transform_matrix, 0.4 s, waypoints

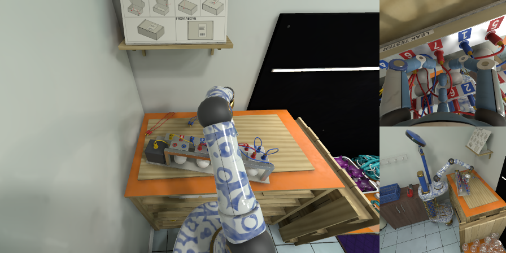R 509 -64 963, -40 -4 -92, -78 -50 37, 27, tips 0 -23 133, 18 11 132, -18 10 133. Base. Head -3 46. Camera 21 147 1597, 70 -4 -72, -5 -100 0
matrix: 0.476 -0.783 -0.401 0.509 -0.863 -0.504 -0.041 -0.064 -0.170 0.366 -0.915 0.963; gripper: 0.027; thumb: 0.000 -0.023 0.133; index: 0.018 0.011 0.132; middle: -0.018 0.010 0.133
base: 0.000 0.000 0.000
head: -0.052 0.800

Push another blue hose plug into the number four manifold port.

matrix: 0.476 -0.782 -0.401 0.543 -0.863 -0.504 -0.041 -0.071 -0.170 0.366 -0.915 1.059; gripper: 0.026; thumb: 0.000 -0.021 0.133; index: 0.018 0.011 0.133; middle: -0.019 0.011 0.133
head: -0.052 0.801
